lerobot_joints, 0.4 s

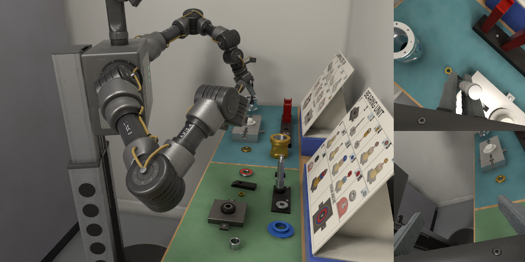R joints 33 64 -8 131 -66 38 -92, 371 -232 244, -3 91 -42, 95 -10 -28, 110. L joints 117 45 -125 109 -61 -15 -17, 598 365 144, 47 10 -88, 21 -98 0, 9. Torso joints 737. Base. Camera 251 -1235 608, 4 93 -37, 100 -6 -4
{"right_j1.pos": 33.3, "right_j2.pos": 64.0, "right_j3.pos": -7.8, "right_j4.pos": 130.7, "right_j5.pos": -66.1, "right_j6.pos": 37.5, "right_j7.pos": -91.5, "right_grip.pos": 100, "left_j1.pos": 116.9, "left_j2.pos": 45.2, "left_j3.pos": -125.2, "left_j4.pos": 109.3, "left_j5.pos": -61.0, "left_j6.pos": -14.6, "left_j7.pos": -17.4, "left_grip.pos": 8, "t1.pos": 737.2, "forward.pos": 0.0, "left.pos": 0.0, "turn_left.pos": 0.0}

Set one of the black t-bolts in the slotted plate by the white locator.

{"right_j1.pos": 33.1, "right_j2.pos": 64.1, "right_j3.pos": -7.7, "right_j4.pos": 130.7, "right_j5.pos": -66.1, "right_j6.pos": 37.6, "right_j7.pos": -91.6, "right_grip.pos": 100, "left_j1.pos": 111.0, "left_j2.pos": 46.2, "left_j3.pos": -122.2, "left_j4.pos": 108.7, "left_j5.pos": -60.6, "left_j6.pos": -18.8, "left_j7.pos": -18.8, "left_grip.pos": 0, "t1.pos": 737.5, "forward.pos": 0.0, "left.pos": 0.0, "turn_left.pos": 0.0}
